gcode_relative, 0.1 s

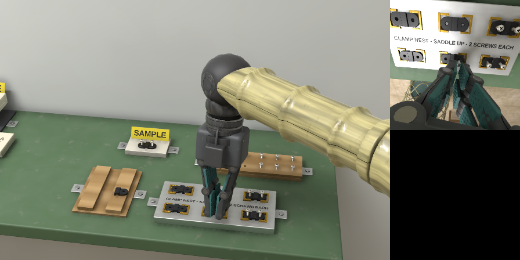R 764 -61 852, -17 -2 -98, 6 -100 1, 7. Camera -6 -358 1533, 77 34 -54, 41 -91 0

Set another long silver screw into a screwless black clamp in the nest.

G91 G1 X0.0 Y-0.2 Z-1.5 A0.0 B0.0 C0.0 S6.1
